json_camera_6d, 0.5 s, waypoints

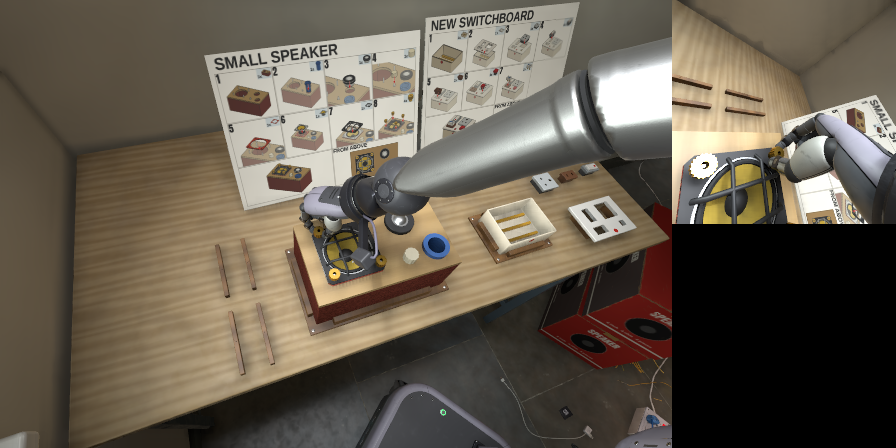R -28 12 565, -9 52 85, -88 -44 18, 4, tips 11 28 104, 14 51 105, 6 38 52, -8 36 47. Base. Camera 630, 9 -52 -85
{"arm": {"position": [-0.028, 0.012, 0.565], "rotation": [-0.469, 0.733, -0.493, -0.879, -0.444, 0.176], "gripper": 0.004, "thumb": [0.011, 0.028, 0.104], "index": [0.014, 0.051, 0.105], "middle": [0.006, 0.038, 0.052], "ring": [-0.008, 0.036, 0.047]}, "base": [0.000, 0.000, 0.000]}

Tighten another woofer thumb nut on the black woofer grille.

{"arm": {"position": [-0.028, 0.010, 0.566], "rotation": [-0.531, 0.698, -0.481, -0.843, -0.495, 0.211], "gripper": 0.000, "thumb": [0.022, 0.069, 0.076], "index": [0.024, 0.011, 0.076], "middle": [0.005, 0.038, 0.053], "ring": [-0.008, 0.037, 0.047]}, "base": [0.000, 0.000, -0.001]}
